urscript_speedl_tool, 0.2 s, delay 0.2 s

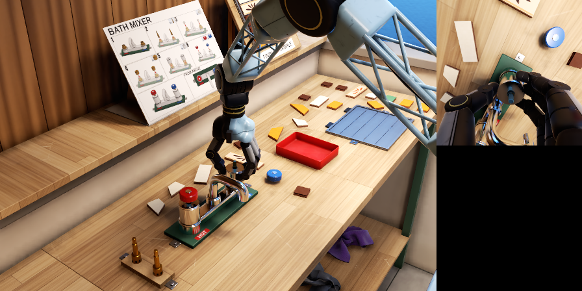R 33 729 1153, 0 100 0, 97 0 -23, 45, tips 0 -32 175, 30 21 175, 0 36 178, -30 21 176. Camera 820, -1 49 87, 100 2 0

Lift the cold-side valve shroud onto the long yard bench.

speedl(in_tool([0.001, 0.001, -0.001, -0.04, -0.01, -1.85]), a=5)
rq_move(204)
set_thumb([0.000, -0.005, 0.006])
set_index([0.000, 0.000, 0.000])
set_middle([0.000, 0.005, 0.000])
set_ring([0.000, 0.000, 0.000])
